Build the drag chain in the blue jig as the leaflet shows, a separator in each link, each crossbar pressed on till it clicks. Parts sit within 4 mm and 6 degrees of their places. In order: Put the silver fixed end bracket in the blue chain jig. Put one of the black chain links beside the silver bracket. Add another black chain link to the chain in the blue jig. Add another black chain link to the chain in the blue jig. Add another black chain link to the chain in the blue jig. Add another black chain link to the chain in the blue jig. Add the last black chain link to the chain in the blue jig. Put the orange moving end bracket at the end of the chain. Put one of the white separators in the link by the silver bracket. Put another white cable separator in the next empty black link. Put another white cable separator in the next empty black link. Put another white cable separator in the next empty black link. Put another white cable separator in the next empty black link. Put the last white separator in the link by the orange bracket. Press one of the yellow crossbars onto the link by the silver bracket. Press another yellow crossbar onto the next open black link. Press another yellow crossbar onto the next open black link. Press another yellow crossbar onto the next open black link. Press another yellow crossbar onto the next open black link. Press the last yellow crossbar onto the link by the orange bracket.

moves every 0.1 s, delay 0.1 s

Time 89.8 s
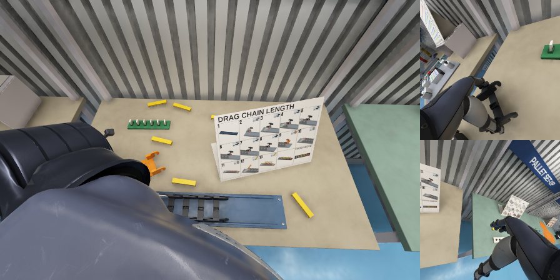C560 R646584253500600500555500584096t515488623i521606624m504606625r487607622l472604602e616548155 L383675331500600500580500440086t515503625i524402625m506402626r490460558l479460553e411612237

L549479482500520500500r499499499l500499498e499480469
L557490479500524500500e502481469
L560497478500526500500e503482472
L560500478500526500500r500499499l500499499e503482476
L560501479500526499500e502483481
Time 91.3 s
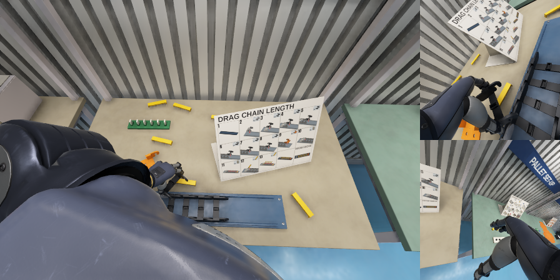C560 R646584253500600500555500584096t515488623i521606624m504606625r487607622l472604602e616548155 L466667301501600502434502425086t514504625i524403625m506403626r490457555l478458550e390588237

L531500490500540499500
L530500490500539499500
L528501491500538499500
L527501492499538499500e518502572
L527500492499539500500e524512550
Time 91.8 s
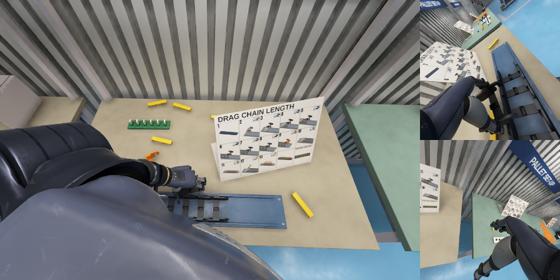C560 R646584253500600500555500584096t515488623i521606624m504606625r487607622l472604602e616548155 L482667294503600501401503488086t514504625i524403625m506403626r490457555l478458550e384585284

L529499491500540499500e528522535
L531499490500540498500e534528529
L532499490499540499500e540532527
L532499492499540499500e547533525
L532499492499540499500
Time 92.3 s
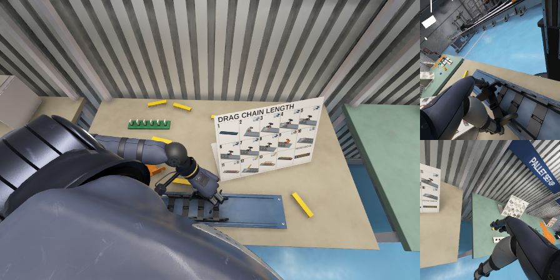C560 R646584253500600500555500584096t515488623i521606624m504606625r487607622l472604602e616548155 L500667288504600497424505564086t514504625i524403625m506403626r490457555l478458550e405602306

L532499491499540500500
L532499491499540500500
L531499491499538500500t501478503m499513500
L529500491499536500500
L523503493499529500500
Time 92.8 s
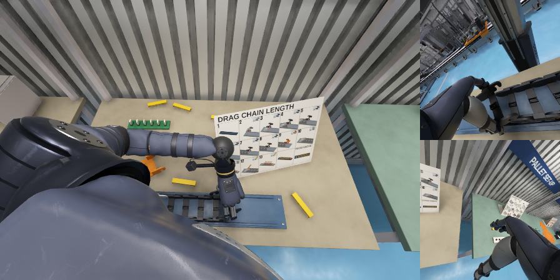C560 R646584253500600500555500584096t515488623i521606624m504606625r487607622l472604602e616548155 L515667283501600494480506598087t514505625i524403625m506403626r490457555l478458550e432613314

L514509496500518500500
L506511498500509500500
L501506499
hold
L500500500
